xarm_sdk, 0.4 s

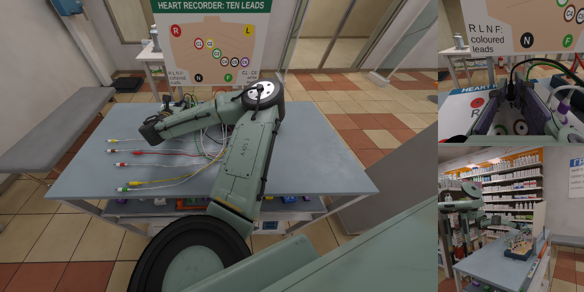R 834 -86 959, 81 -57 -15, -58 -82 2, 16. Base. Camera 228 -27 1344, 60 -23 -76, -36 -93 0
arm.set_servo_cartesian([833.8, -86.1, 959.2, 171.5, -81.4, -26.7])
arm.set_gripper_position(110)
base.move(0.0, 0.0, 0.0)

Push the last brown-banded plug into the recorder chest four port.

arm.set_servo_cartesian([826.0, -80.8, 961.9, 171.0, -81.2, -26.2])
arm.set_gripper_position(133)
base.move(-0.1, -0.1, 0.0)
